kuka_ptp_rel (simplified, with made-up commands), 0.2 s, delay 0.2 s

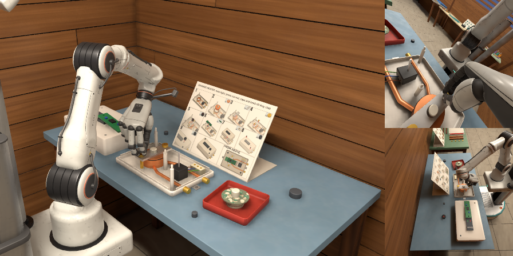R joints -27 22 95 -44 125 139, 438 172 83, 0 -3 -100, -90 -43 1, 1, tips 24 57 174, 32 74 175, 9 84 177, -14 60 81, -32 59 73. Torso joints 441. Base. Camera -384 -929 787, 64 65 -41, 72 -70 2

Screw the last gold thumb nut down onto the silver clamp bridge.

PTP_REL {A1 0.00, A2 -0.09, A3 0.10, A4 0.03, A5 -0.17, A6 -0.02}
GRIP(38.2)
SET_thumb({thumb_x -0.4, thumb_y -5.4, thumb_z 1.1})
SET_index({index_x -0.6, index_y 1.2, index_z 0.3})
SET_middle({middle_x 0.0, middle_y 2.0, middle_z 0.3})
SET_ring({ring_x -0.4, ring_y -1.1, ring_z 2.9})
SET_little({little_x 0.5, little_y -0.6, little_z 2.4})
